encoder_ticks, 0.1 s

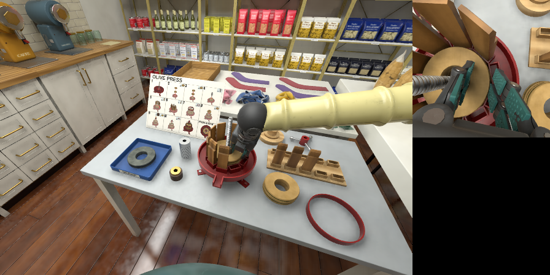R joints 116 36 70 129 -102 -71 -67, 628 -25 891, 42 6 -91, -27 -94 -19, 36. Torso joints 495. Head 11 40. Camera 134 15 1353, 75 14 -64, 19 -98 0
3362,2460,2849,3513,886,1237,1287,36,495,2169,2503

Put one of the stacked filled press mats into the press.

3362,2460,2848,3513,886,1237,1287,46,495,2171,2502
